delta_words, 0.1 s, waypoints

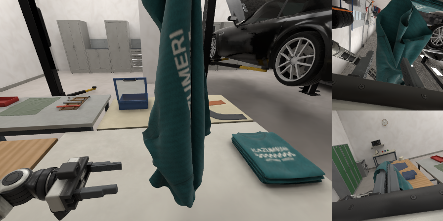R 40 -165 345, -99 -10 -7, -7 3 100, 3. L -126 304 256, 99 0 13, -13 0 99, 57. Base. Head -3 26. Camera 1387, 0 44 90, 100 0 0

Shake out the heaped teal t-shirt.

R right 4 down 4 near 4 ccw 6 close 2 L right 18 down 8 near 8 cw 4 close 3 B500500500 E501499
